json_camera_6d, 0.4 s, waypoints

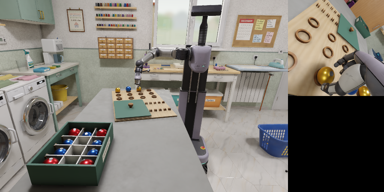R -44 -83 1356, -2 94 34, -15 33 -93, 30, tips 13 10 105, 13 69 105, 5 36 62, -8 34 55. Base. Camera 1315, 2 -94 -34
{"arm": {"position": [-0.044, -0.083, 1.356], "rotation": [0.988, 0.067, -0.138, -0.152, 0.331, -0.931], "gripper": 0.030, "thumb": [0.013, 0.010, 0.105], "index": [0.013, 0.069, 0.105], "middle": [0.005, 0.036, 0.062], "ring": [-0.008, 0.034, 0.055]}, "base": [0.000, 0.000, 0.000]}

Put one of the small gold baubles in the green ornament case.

{"arm": {"position": [-0.043, -0.069, 1.361], "rotation": [0.988, 0.069, -0.137, -0.152, 0.332, -0.931], "gripper": 0.029, "thumb": [0.013, 0.012, 0.105], "index": [0.013, 0.067, 0.105], "middle": [0.005, 0.036, 0.062], "ring": [-0.008, 0.034, 0.055]}, "base": [0.000, 0.000, 0.000]}
